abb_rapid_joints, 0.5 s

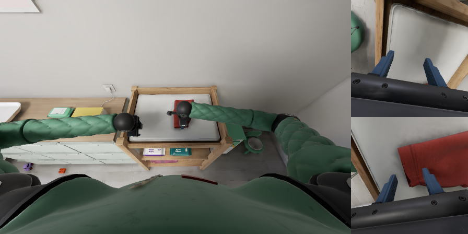R joints 48 37 -81 123 44 -91 -12, 546 -44 953, 14 1 -99, 99 6 14, 55. L joints 49 63 -86 142 32 -81 173, 477 229 1011, 34 0 -94, 94 1 34, 65. Torso joints 912. Base. Head 0 56. Camera 133 2 1658, 55 0 -83, 0 -100 0
T_ROB_R: MoveAbsJ [47.5,36.9,-80.9,122.7,44.2,-91.2,-11.6], vmax, fine, tool0;
T_ROB_R: g_MoveTo 54.7;
T_ROB_L: MoveAbsJ [48.9,63.3,-86.1,141.8,32.3,-81.2,172.9], vmax, fine, tool0;
T_ROB_L: g_MoveTo 64.6;
Set_torso [911.7];
Set_base [0.0,0.0,0.0];
Set_head [-0.1,56.0];

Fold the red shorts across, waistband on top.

T_ROB_R: MoveAbsJ [47.5,37.1,-80.9,122.7,44.2,-91.1,-11.7], vmax, fine, tool0;
T_ROB_L: MoveAbsJ [48.9,63.2,-86.2,141.8,32.3,-81.3,173.0], vmax, fine, tool0;
Set_base [0.0,-0.1,0.0];
